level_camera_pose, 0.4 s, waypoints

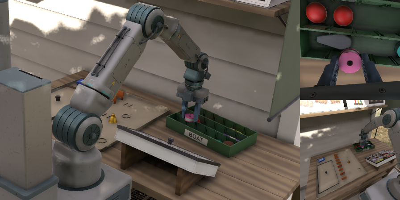R 210 814 1683, 0 100 0, 84 0 -54, 38. Base. Camera 895, 3 41 91, 100 -7 0
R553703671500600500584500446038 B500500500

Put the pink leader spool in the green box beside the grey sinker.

R561706667500600499572499430033
